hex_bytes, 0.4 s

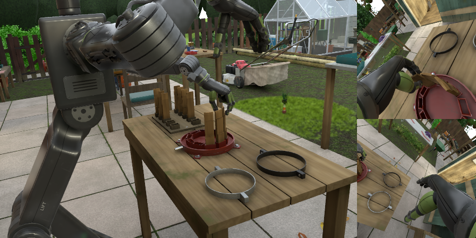R 140 100 786, 0 100 0, 92 0 39, 96, tips 15 -12 123, 21 106 124, 4 106 125, -13 107 122, -28 104 102. L 145 381 1162, 10 100 -1, -98 10 18, 17, tips 15 -31 124, 24 -63 126, 6 -63 125, -10 -41 63, -22 -40 56. Base. Camera 1286, -2 32 95, 100 8 0

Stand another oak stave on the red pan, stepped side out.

80080080080080080000080080080080080080080080080080080080080080080079C8025B1800815854D2980080080080A81080880080080080180181D7FD7FF810800800800
